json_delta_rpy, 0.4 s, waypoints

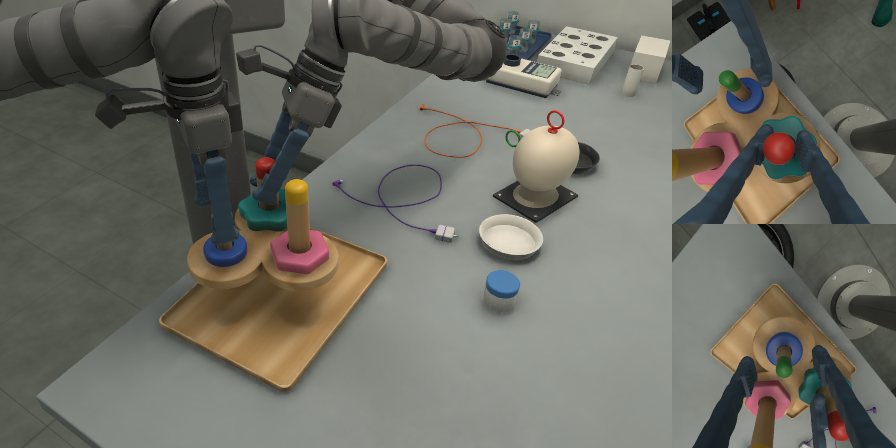R 503 -51 970, 0 0 -100, -100 -8 0, 69. L 439 28 947, 7 -49 -87, -98 14 -16, 28. Camera 1113 -101 1440, -73 25 -64, 33 94 0

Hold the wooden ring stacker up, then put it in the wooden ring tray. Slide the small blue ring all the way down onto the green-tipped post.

{"right": {"position": {"x": -8.1, "y": -60.3, "z": 53.7}, "rotation": {"roll": 0.0, "pitch": 0.3, "yaw": 0.0}}, "left": {"position": {"x": -0.1, "y": 0.1, "z": 1.7}, "rotation": {"roll": -0.1, "pitch": -0.6, "yaw": 0.0}, "grip": 0.00}}
